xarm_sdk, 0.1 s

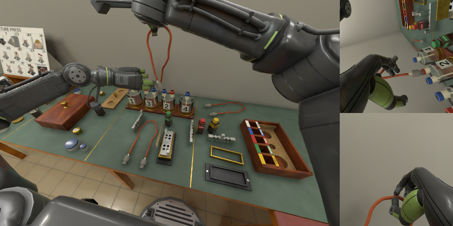R 557 175 444, 68 19 -71, 69 18 70, 0, tips 17 33 108, 19 51 109, 7 45 63, -10 43 56, -22 42 51. L 502 218 257, 88 -17 -44, 17 98 -5, 54, tips 15 -12 124, 24 -81 125, 6 -81 126, -10 -40 66, -21 -39 60. Base. Head 13 45. Camera 102 21 509, 69 15 -71, 22 -98 0
right.set_servo_cartesian([557.2, 174.7, 444.5, 135.3, -0.3, 105.1])
right.set_gripper_position(0)
right.move_thumb(17.1, 33.0, 108.1)
right.move_index(19.1, 51.0, 108.7)
right.move_middle(6.5, 44.6, 63.0)
right.move_ring(-9.8, 43.0, 55.9)
right.move_little(-21.8, 41.9, 51.0)
left.set_servo_cartesian([502.2, 217.6, 257.1, -173.6, 63.9, 176.0])
left.set_gripper_position(475)
left.move_thumb(15.2, -12.4, 124.4)
left.move_index(23.7, -81.3, 125.4)
left.move_middle(6.0, -80.8, 125.6)
left.move_ring(-9.9, -39.9, 66.1)
left.move_little(-21.5, -39.2, 59.6)
base.move(0.0, 0.0, 0.0)
head.move(12.5, 45.0)

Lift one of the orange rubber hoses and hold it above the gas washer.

right.set_servo_cartesian([573.9, 173.2, 445.6, 134.8, -0.3, 103.6])
right.move_thumb(18.0, 40.6, 103.1)
right.move_index(21.0, 42.6, 103.3)
right.move_middle(6.5, 44.7, 63.0)
right.move_ring(-9.9, 43.3, 55.7)
right.move_little(-21.3, 41.4, 51.5)
left.set_servo_cartesian([494.3, 200.5, 231.9, -168.2, 63.6, 183.1])
left.set_gripper_position(478)
left.move_thumb(15.2, -12.9, 124.4)
left.move_index(23.8, -80.8, 125.4)
left.move_middle(6.0, -81.1, 125.6)
left.move_ring(-10.3, -40.0, 66.3)
left.move_little(-20.9, -39.2, 58.9)
head.move(12.4, 45.0)
